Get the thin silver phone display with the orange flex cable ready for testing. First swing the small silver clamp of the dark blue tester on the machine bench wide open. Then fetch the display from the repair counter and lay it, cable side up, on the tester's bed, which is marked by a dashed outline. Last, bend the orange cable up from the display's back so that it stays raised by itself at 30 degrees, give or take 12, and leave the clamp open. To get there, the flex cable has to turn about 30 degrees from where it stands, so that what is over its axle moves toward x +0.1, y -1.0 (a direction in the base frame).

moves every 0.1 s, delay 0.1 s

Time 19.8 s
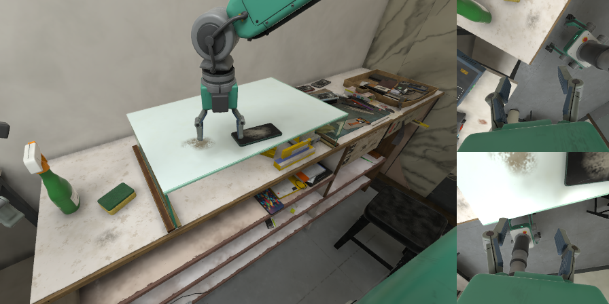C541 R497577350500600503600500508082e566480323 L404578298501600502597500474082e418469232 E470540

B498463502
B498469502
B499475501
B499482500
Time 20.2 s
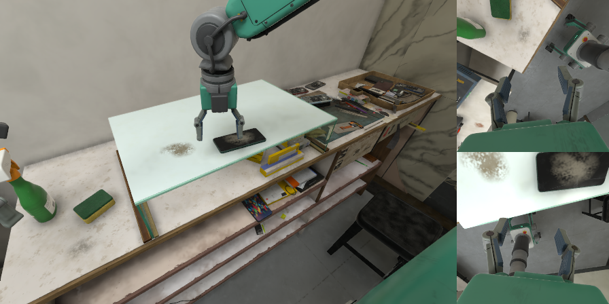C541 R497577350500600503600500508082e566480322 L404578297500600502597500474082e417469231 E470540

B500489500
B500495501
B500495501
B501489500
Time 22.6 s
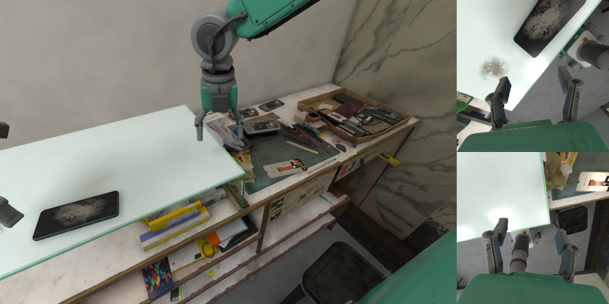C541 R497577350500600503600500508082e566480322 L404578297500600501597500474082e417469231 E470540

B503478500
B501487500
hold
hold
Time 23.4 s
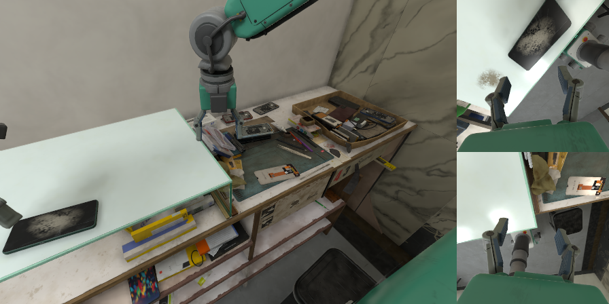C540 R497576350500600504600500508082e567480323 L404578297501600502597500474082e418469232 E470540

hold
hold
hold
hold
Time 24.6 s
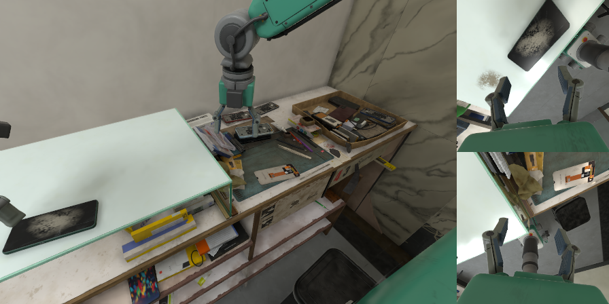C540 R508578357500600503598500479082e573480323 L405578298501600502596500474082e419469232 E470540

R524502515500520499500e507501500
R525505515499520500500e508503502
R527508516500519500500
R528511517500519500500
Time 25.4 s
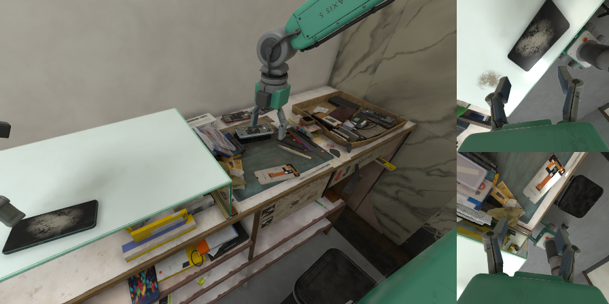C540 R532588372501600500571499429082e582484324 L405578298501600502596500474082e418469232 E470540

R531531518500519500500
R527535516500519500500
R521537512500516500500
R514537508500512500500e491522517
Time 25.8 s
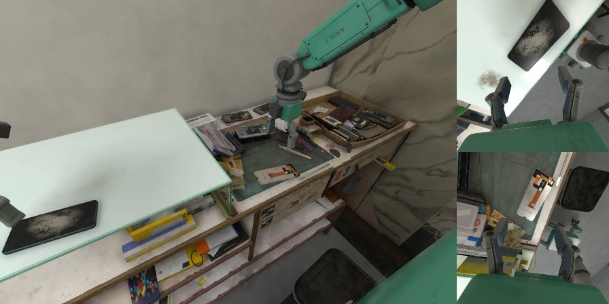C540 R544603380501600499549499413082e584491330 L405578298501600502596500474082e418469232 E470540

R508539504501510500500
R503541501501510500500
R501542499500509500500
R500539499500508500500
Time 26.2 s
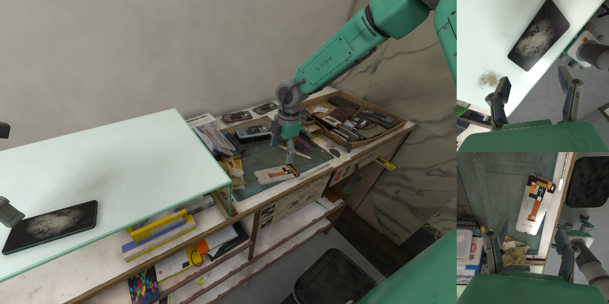C540 R547622382501600499534498406082e579503338 L404578298501600502597500474082e418469232 E470540

R500530498501506500500e486521512
R499518498501504500500
R499507498
L500499498
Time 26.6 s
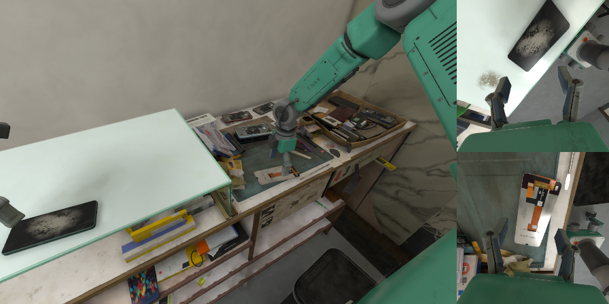C541 R547632382501600499528499404082e575509341 L404578297501600502596500474082e418469232 E470540

R500498499
hold
R500499499
R500503498
R500508498
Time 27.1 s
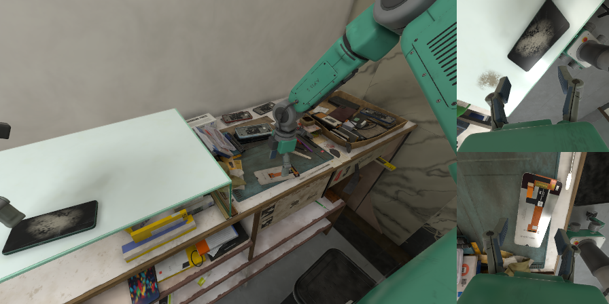C540 R547633382501600499528499404082e575509341 L405578298501600502596500474082e418469232 E470540

R500514498
R499516498
R500514498
R500509499
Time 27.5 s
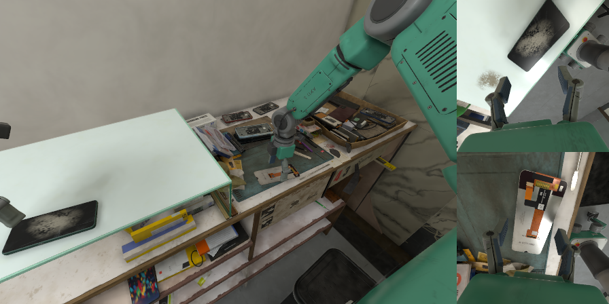C541 R547639382501600499528499404082e574513343 L405578298501600502596500474082e418469232 E470540

R500506499
R500505499500500500500
hold
hold
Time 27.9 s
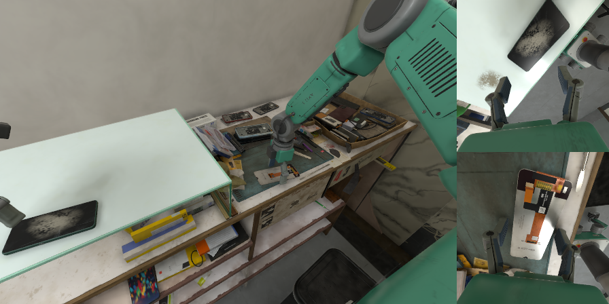C540 R547643382501600499528498404082e574516344 L405578298501600502596500474082e418469232 E470540

hold
R499499498500500500484
hold
hold
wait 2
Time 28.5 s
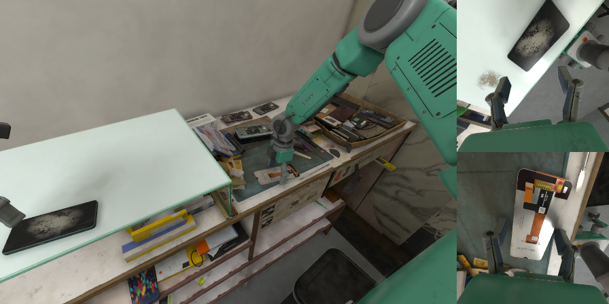C540 R547643382501600499528499404082e574516344 L405578298501600502596500474082e418469232 E470540

hold
R500501500501501500495
hold
R500501500501500500500
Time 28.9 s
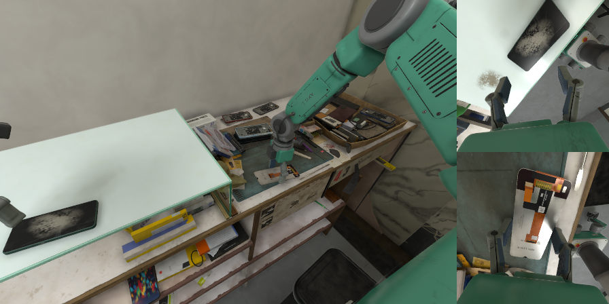C540 R547642382501600498528498404069e574517345 L405578298501600502596500474082e418469233 E470540

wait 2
R500496500
R500490500e497494498
R500481499
R499473498
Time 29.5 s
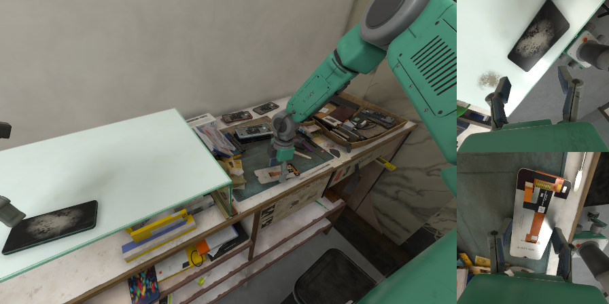C541 R547640381501600499528498404069e574515343 L405578298501600502596500474082e418469232 E470540

R495462497
R491455496500499500500
R485450494500497500500e500470486
R481449493500496499500
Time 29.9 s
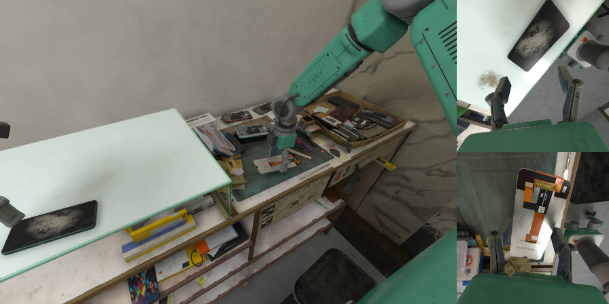C541 R544622380500600499529499404069e576501337 L405578298501600502596500474082e418469232 E470540

R479448492500496499500
R478449492500496500500
R477452492500496500500e498479485
R476456491500496500500e493481486
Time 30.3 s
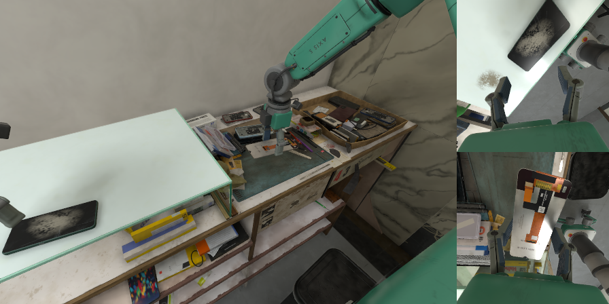C540 R536604378501600500534499406069e576492332 L405578298501600502596500474082e418469232 E470540

R471461490500496500500e489484488
R467465489500497500500e486488491
R463471488500497500500e487494496
R460476487500497500500e487499500
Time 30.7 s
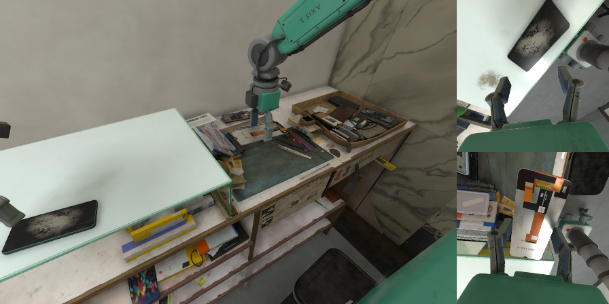C540 R524589375501600500539499408069e572484326 L405578298501600502596500474082e418469232 E470540

R456483486500497501500e480501502
R453487485500497501500e471501500
R450490483500496500500e470505503
R449492483501496500500e471510506
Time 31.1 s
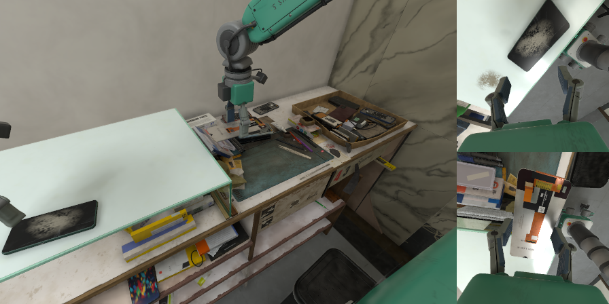C540 R506583369501600500543500410069e564483325 L405578298501600502596500474082e418469232 E470540

R449493484501497501500e469510504
R450494484500497501500e465508500
R454493484500497501500e467509500
R460494486e476513504
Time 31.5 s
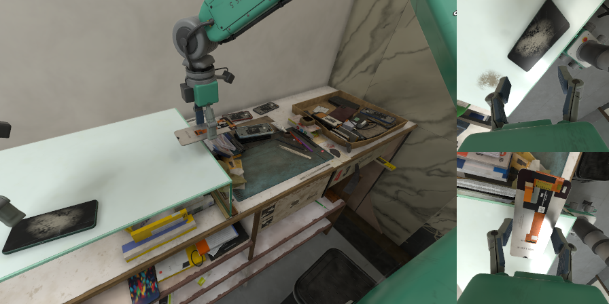C540 R485581363501600500548500412069e551485326 L405578298501600502596500474082e419469232 E470540

R471496490500498501500e483513505
R482496494e487509503
R492497496e493504501
Re496503502
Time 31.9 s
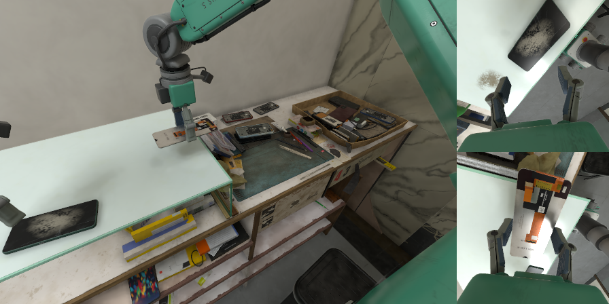C540 R474579360500600500550500413069e544488326 L405578298501600502596500474082e419469232 E470540

hold
hold
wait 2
R501498500
R502498500
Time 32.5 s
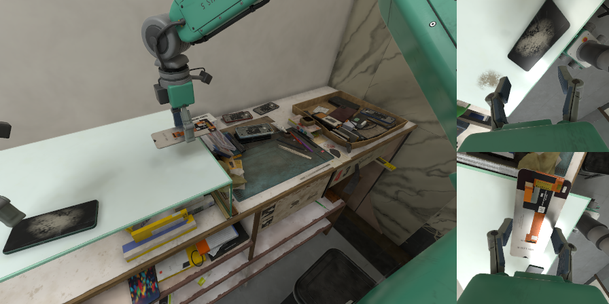C540 R474579360500600500550500413069e544488326 L405578298501600502596500474082e419469232 E470540

hold
hold
hold
hold
B500502500
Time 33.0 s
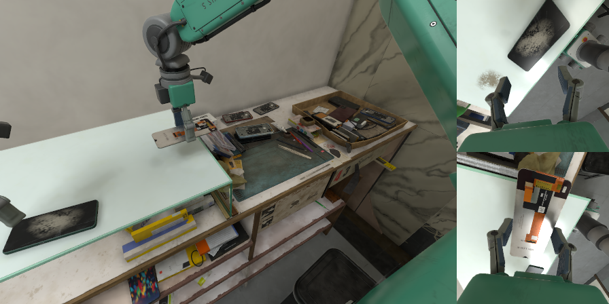C540 R474579360500600500550500413069e544488326 L405578298501600502596500474082e419469232 E470540

B500505500
B499510500
B499515499
R497497497501500499500 B499520499
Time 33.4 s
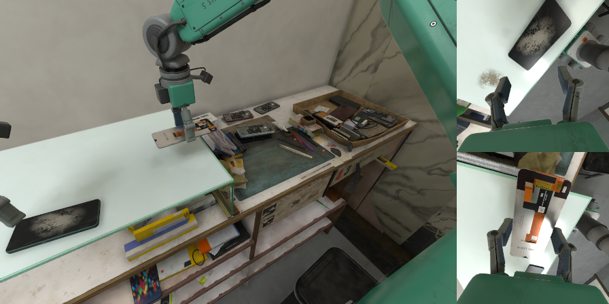C541 R474579360500600500550500413069e542488325 L404578297500600501596500474082e417469231 E470540

B499524499
R498498497 B499528500
B498532500
B498535499
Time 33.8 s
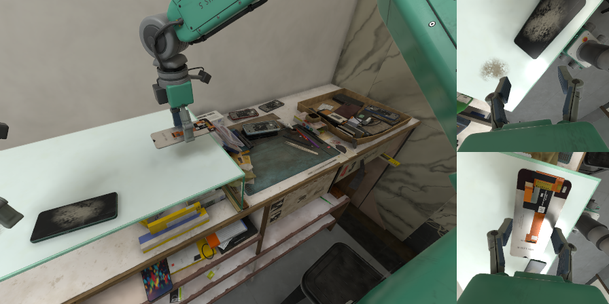C541 R473579359500600501550500413069e543488326 L404578297501600502597500474082e419469232 E470540

B498539499
B498543499
B498547499
B497551499
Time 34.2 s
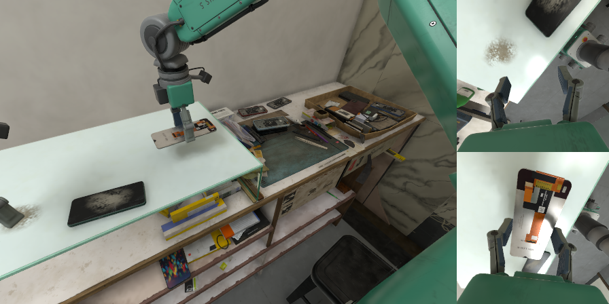C541 R473579359500600501550500413069e544488326 L404578297501600502597500474082e420469233 E470540

B497554499
B497557498
R499498498 B498560498
B497563499
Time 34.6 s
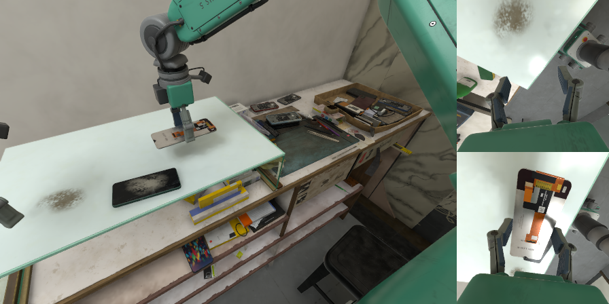C541 R473579360500600501550500413069e545488327 L404578297501600502597500474082e420469233 E470540

B497566499
B496568498
B496570498
B496572498
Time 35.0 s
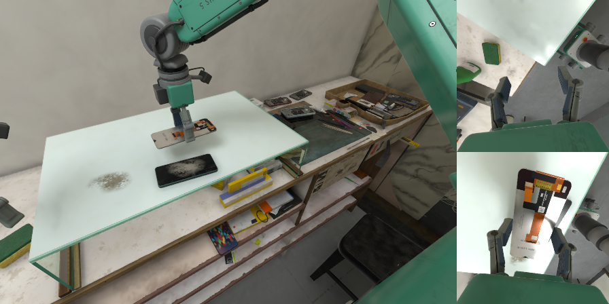C541 R474579360500600501550500413069e542488325 L404578297501600502597500474082e418469232 E470540

B497574498
B497575498
B496577499
B496578499
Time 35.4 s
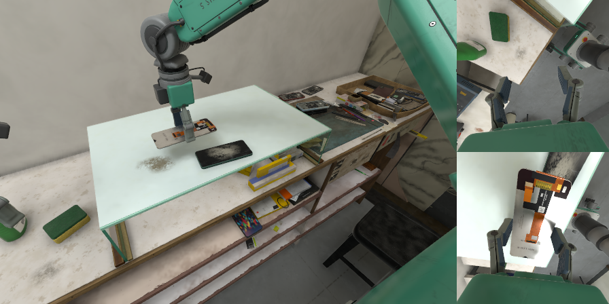C541 R474579360501600501550500413069e543488325 L405578297501600502596500474082e418469232 E470540

B496579498
B496579498
B496579498
B496579498
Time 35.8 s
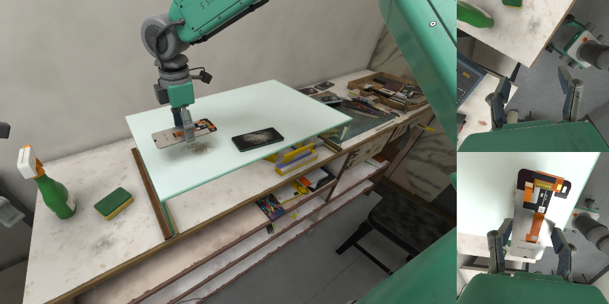C540 R474579360501600501550500413069e546488328 L405578298501600502596500474082e422469234 E470540

B496579498
B496579498
B496578498
B496578498
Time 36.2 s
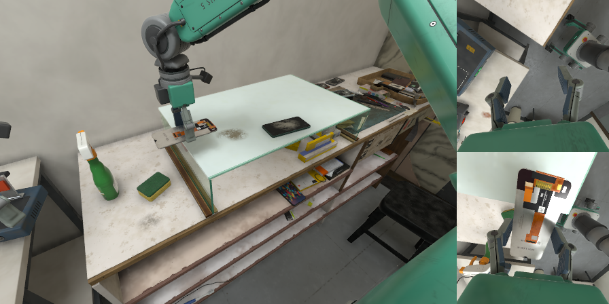C540 R474579360500600501550500413069e546488328 L405578298501600502596500474082e422469234 E470540

B496576499
B496575499
B496573498
B497572498
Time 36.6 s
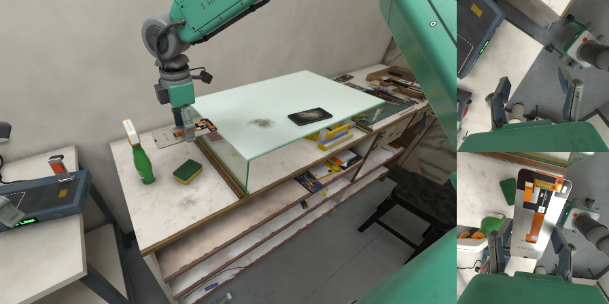C540 R474579360501600501550500413069e547488328 L405578298501600502596500474082e422469234 E470540

B497569498
B497567499
B496564499
B497562499
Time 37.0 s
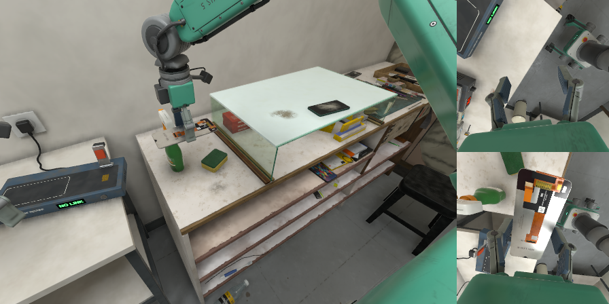C540 R474579360501600501550500413069e547488328 L405578298501600502596500474082e422469234 E470540

B497559498
B497556498
B497552499
B498549499
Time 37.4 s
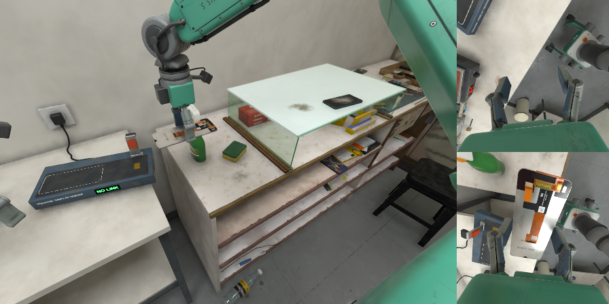C540 R474579360501600501550500413069e546488328 L405578298501600502596500474082e422469234 E470540

B498545499
B498542499
B498538499
B498534499
